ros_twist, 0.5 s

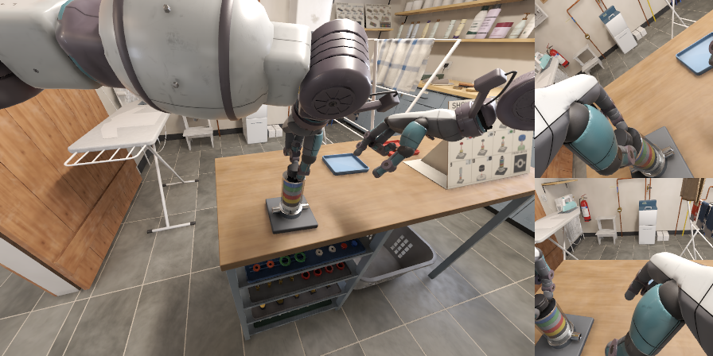R 633 -283 1046, -2 57 -82, 100 4 0, 49, tips 22 10 153, 21 105 154, 9 54 93. L 625 -100 1031, 0 2 -100, -99 -16 -1, 13, tips 23 -35 153, 24 -80 154, 9 -56 78. Base. Camera 253 -5 1286, 80 -4 -60, -5 -100 0

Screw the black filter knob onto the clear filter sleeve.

right_twist: {linear: {x: 0.000, y: 0.000, z: 0.000}, angular: {x: 0.00, y: 0.00, z: 0.00}}
right_gripper: {position: 0.049}
right_thumb: {thumb_x: 0.000, thumb_y: 0.000, thumb_z: 0.000}
right_index: {index_x: 0.000, index_y: 0.000, index_z: 0.000}
right_middle: {middle_x: 0.000, middle_y: 0.000, middle_z: 0.000}
left_twist: {linear: {x: -0.004, y: -0.001, z: -0.001}, angular: {x: 0.00, y: 0.01, z: -1.03}}
left_gripper: {position: 0.000}
left_thumb: {thumb_x: 0.000, thumb_y: 0.000, thumb_z: 0.000}
left_index: {index_x: 0.000, index_y: 0.000, index_z: 0.000}
left_middle: {middle_x: 0.000, middle_y: 0.000, middle_z: 0.000}
cmd_vel: {linear: {x: 0.000, y: 0.000}, angular: {z: 0.000}}
